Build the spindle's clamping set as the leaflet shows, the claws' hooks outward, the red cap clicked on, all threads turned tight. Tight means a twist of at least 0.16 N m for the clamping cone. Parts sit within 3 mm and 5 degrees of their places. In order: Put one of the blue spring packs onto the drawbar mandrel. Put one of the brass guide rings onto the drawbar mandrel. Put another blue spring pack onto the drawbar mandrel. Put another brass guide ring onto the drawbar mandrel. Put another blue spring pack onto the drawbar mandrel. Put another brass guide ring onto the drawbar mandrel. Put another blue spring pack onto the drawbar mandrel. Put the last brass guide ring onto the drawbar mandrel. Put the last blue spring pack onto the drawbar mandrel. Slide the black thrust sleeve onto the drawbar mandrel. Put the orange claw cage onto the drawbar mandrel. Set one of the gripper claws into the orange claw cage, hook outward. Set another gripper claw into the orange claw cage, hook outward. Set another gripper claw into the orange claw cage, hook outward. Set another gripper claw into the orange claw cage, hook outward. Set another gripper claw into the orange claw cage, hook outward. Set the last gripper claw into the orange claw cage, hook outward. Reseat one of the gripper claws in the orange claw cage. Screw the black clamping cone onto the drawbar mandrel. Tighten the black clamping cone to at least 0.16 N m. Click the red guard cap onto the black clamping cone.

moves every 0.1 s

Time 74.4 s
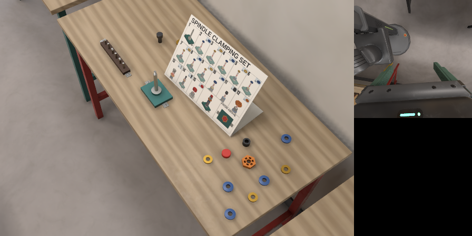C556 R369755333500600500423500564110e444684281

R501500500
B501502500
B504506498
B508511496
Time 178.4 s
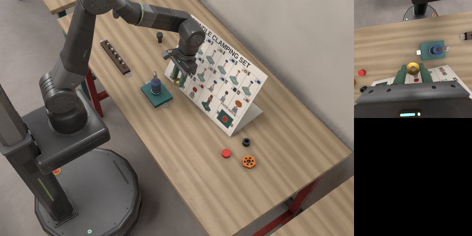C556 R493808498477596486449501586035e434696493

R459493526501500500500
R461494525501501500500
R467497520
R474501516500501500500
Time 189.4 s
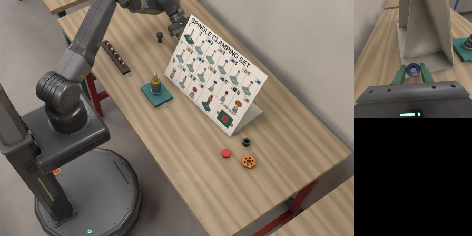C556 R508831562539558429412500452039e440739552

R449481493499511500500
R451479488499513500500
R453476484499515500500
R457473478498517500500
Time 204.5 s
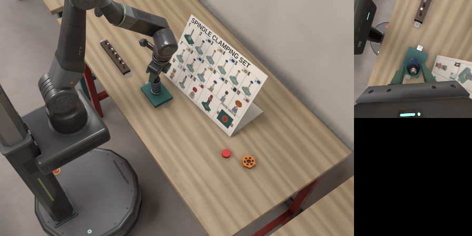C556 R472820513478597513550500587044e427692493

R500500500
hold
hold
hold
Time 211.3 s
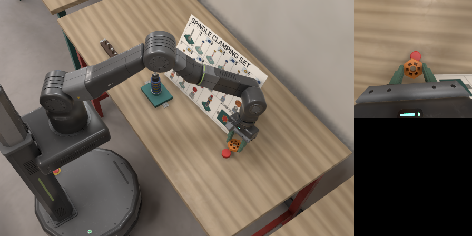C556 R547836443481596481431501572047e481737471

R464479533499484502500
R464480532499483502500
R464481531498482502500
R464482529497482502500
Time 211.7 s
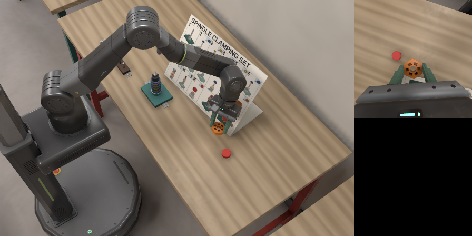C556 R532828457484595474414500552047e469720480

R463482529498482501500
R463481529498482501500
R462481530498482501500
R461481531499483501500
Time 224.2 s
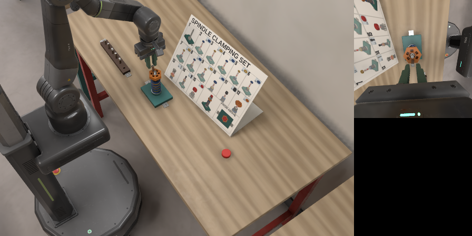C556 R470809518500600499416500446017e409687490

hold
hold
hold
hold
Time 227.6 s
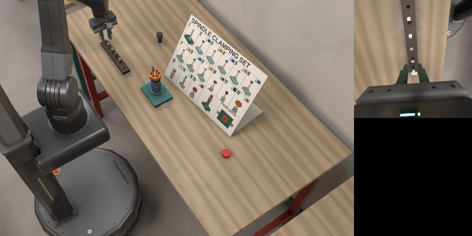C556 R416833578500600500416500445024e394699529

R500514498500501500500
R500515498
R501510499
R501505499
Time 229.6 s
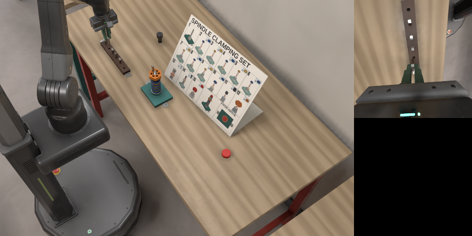C556 R418829577500600500414500449007e395698527

R520473484502519501500
R525472474502526501500
R529473467501530500500
R531475464501532500500
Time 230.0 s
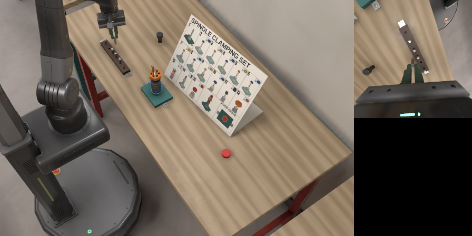C556 R429817566499600503401500487007e398691512

R532476463500532500500
R534476463500532500500
R535477463499532500500
R535478463498532500500
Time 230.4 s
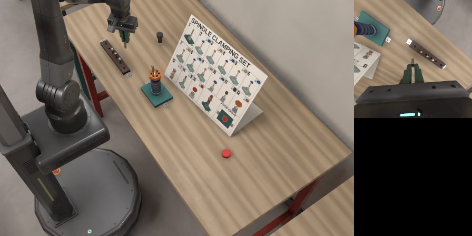C556 R444807550500600504406499535007e399687498

R536479464498532500500
R537480464498532500500
R538481465498532500500
R538483466498532501500
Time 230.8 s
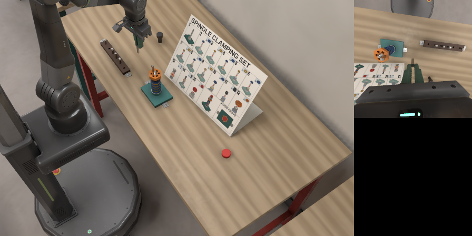C556 R460799535500600501433499575007e400685489

R538485465498533501500
R538489466499533500500
R537492467499531500500
R532497470499527500500
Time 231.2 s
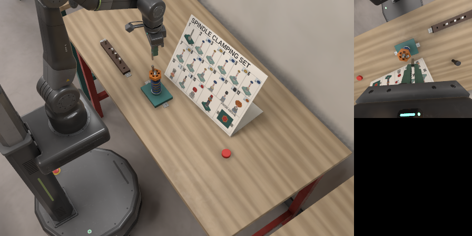C556 R475794520499600500475500597007e405685487

R526501474500523500500
R516505481500516499500
R507508487499509499500
R500514494
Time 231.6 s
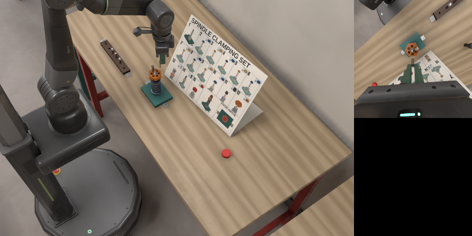C556 R481797513500600500496500600007e410686487

R496518498
R495518499
R496515500
R498508500
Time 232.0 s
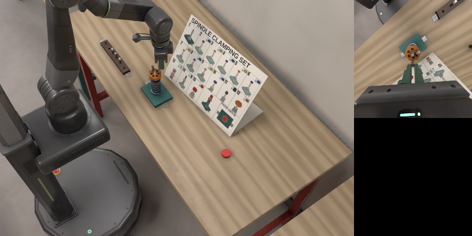C556 R480805513500600499495501600007e413687489

hold
hold
hold
R500500500
hold
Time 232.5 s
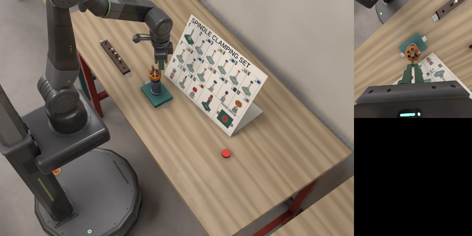C556 R480805513500600500495500600007e413687489

hold
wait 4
R498500500
R498502501501500500500
R498503501
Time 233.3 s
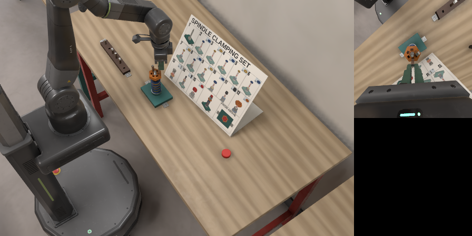C556 R480806513500600500495500600007e413687489

R499504500
R499504500
R500504500
R500504500
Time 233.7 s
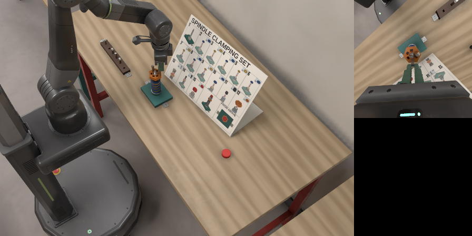C556 R480808513500600500495500600007e414688490

R500504499
R499503499
hold
hold
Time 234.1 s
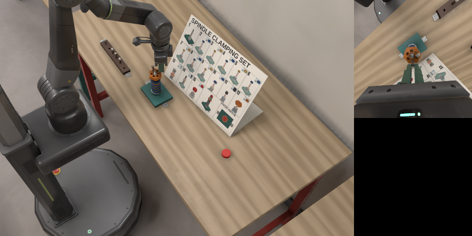C556 R480808513500600500495500600007e415688490

R499501500500500501510
R499501500500500501506
R499501500500500500500
hold
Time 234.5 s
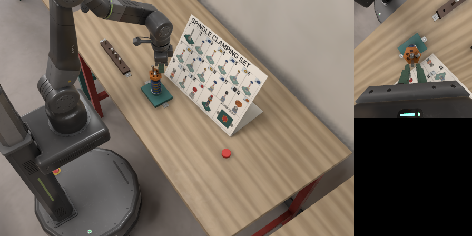C556 R480809513499600500495500600017e415688491

hold
R500499499
hold
hold
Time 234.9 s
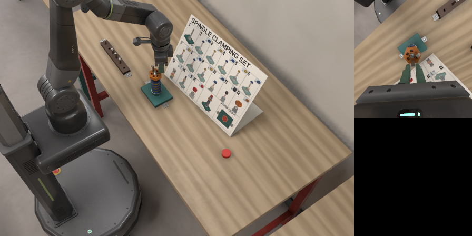C556 R480809513499600500495500600013e415688491

hold
hold
hold
hold
hold
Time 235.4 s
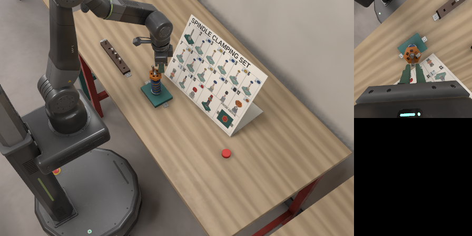C556 R480809513499600500495500600013e415688491

R499491500
R498483500
R494482503
R488486508500501500500
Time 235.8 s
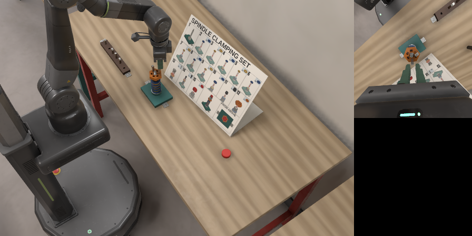C556 R478803514500600500495500600013e411687489

R476492517500504500500
R466498525500507501500
R461506532500512502500
R460513535500516502500
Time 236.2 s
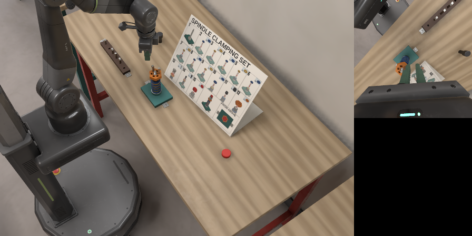C556 R464803526498600500509500600013e405686489

R461518535501519503500
R462521534501522503511
R463524534501525503500
R463526534502526502500
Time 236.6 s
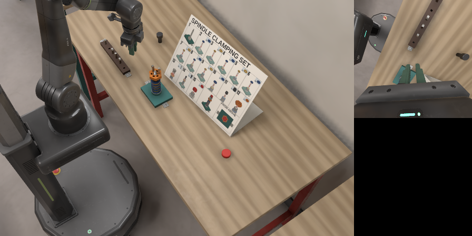C556 R448813541495600502542500591015e404687496

R464527533501527501500
R466527533500528500500
R467527534499527499500
R468527533499525498500
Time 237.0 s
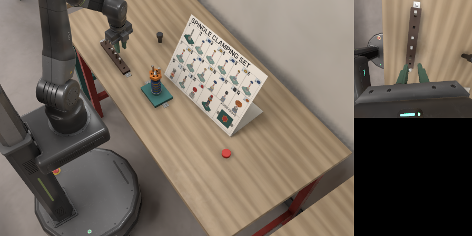C556 R433824555497600502574500568024e402690509

R472523529499519498500
R477519524499512498500
R484513517499506499500
R489508511499503500500
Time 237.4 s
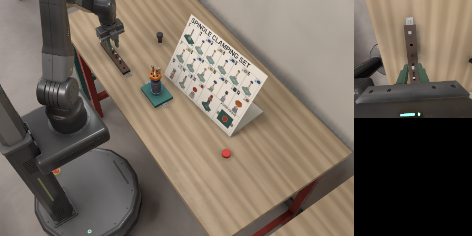C556 R424832565500600500584500555024e399695521

R495504505500501500500
hold
hold
hold
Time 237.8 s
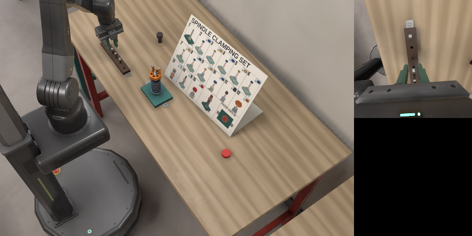C556 R424833566500600500584500555024e398696523

hold
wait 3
R500507499
R499515499
R500515499
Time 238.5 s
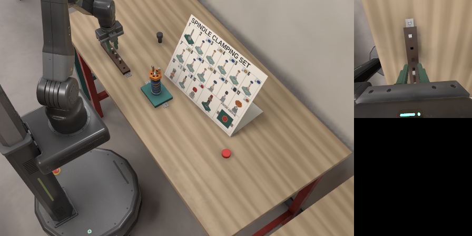C556 R423837566500600500584500555024e399698526

R500510499
R500505499
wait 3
R500499499500500500476
hold
hold
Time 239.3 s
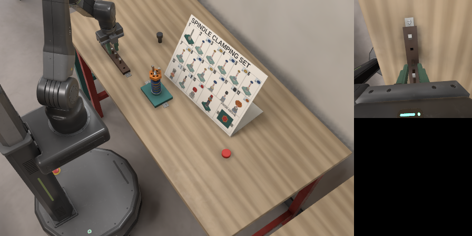C556 R424839566500600500584500555024e399699529

hold
hold
hold
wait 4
R500491499
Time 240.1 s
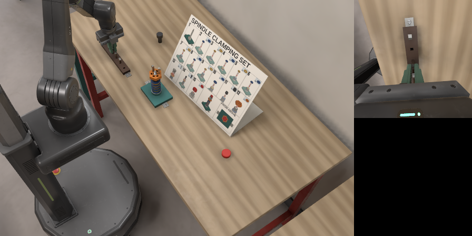C556 R424839566500600500584500555007e399699529

R500483499
R499478496
R500477492500501500500
R505472486501504501500
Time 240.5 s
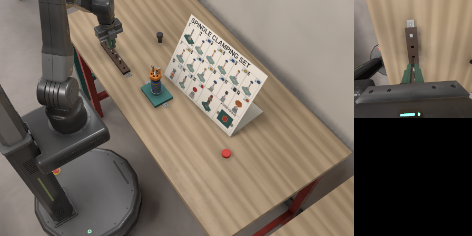C556 R423830565500600500584500554007e398695521

R511468480501508501500
R518467475502512501500
R522470473502515501500
R524475473503517501500
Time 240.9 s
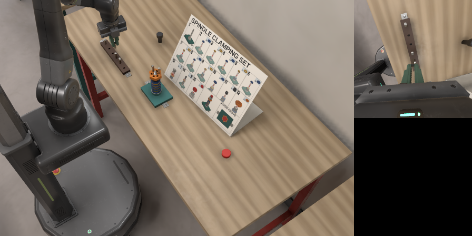C556 R430817555498600503592500539007e398688503

R524479474503518501500
R523481473503518501500
R522482473503518500500
R522483472502518500500
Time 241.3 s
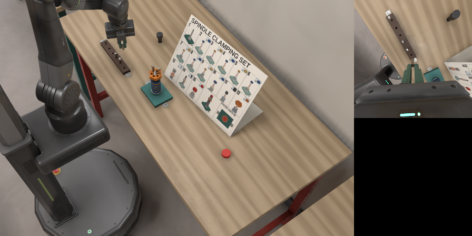C556 R440808544499600509599500513007e397685490

R523484471502518500500
R523484470501518500500
R524484468500518500500
R525485466499518500500
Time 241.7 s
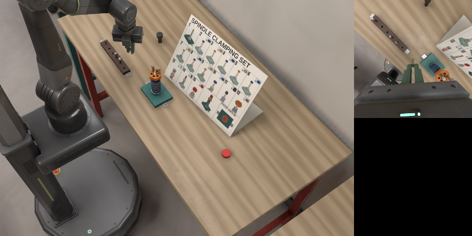C556 R450801531501599511599501486007e394684481

R527486464498518500500
R529487462496517500500
R529488461494515501500
R526492465493512502500
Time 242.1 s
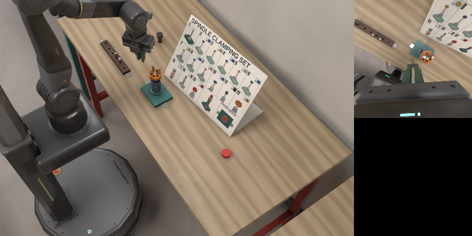C556 R462796514502600507592501461007e393683478

R522498472494508502500
R515504482496504501500
R509509491
R504514498499500500500
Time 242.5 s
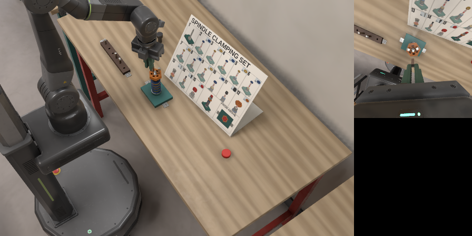C556 R469797506500600501589500454007e399684480

R502518503
R502518504
R501514502
R500508501
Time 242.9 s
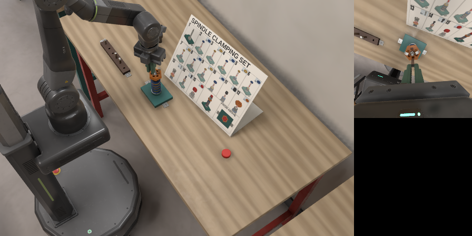C556 R470804507500600500589500454007e404685484

R499502500
hold
hold
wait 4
R500501500
